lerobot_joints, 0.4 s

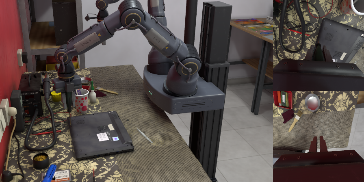R joints 0 3 -23 111 -20 60 -13, 341 -378 233, 0 0 -100, 0 -100 0, 8. L joints -6 50 -3 75 -21 59 -59, 574 176 126, 0 0 -100, -97 -26 0, 26. Torso joints 497. Base. Camera 588 1452 747, -22 -89 -41, -97 23 1
{"right_j1.pos": -0.3, "right_j2.pos": 2.9, "right_j3.pos": -22.7, "right_j4.pos": 111.4, "right_j5.pos": -20.0, "right_j6.pos": 59.6, "right_j7.pos": -13.4, "right_grip.pos": 7, "left_j1.pos": -6.4, "left_j2.pos": 49.7, "left_j3.pos": -2.7, "left_j4.pos": 75.2, "left_j5.pos": -21.4, "left_j6.pos": 58.5, "left_j7.pos": -58.7, "left_grip.pos": 24, "t1.pos": 496.9, "forward.pos": 0.0, "left.pos": 0.0, "turn_left.pos": 0.0}

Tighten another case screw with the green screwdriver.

{"right_j1.pos": -0.3, "right_j2.pos": 2.9, "right_j3.pos": -22.7, "right_j4.pos": 111.3, "right_j5.pos": -20.0, "right_j6.pos": 59.7, "right_j7.pos": -13.4, "right_grip.pos": 8, "left_j1.pos": 0.8, "left_j2.pos": 49.7, "left_j3.pos": 9.0, "left_j4.pos": 76.2, "left_j5.pos": -31.4, "left_j6.pos": 60.2, "left_j7.pos": -105.5, "left_grip.pos": 0, "t1.pos": 496.7, "forward.pos": -0.1, "left.pos": 0.0, "turn_left.pos": 0.0}
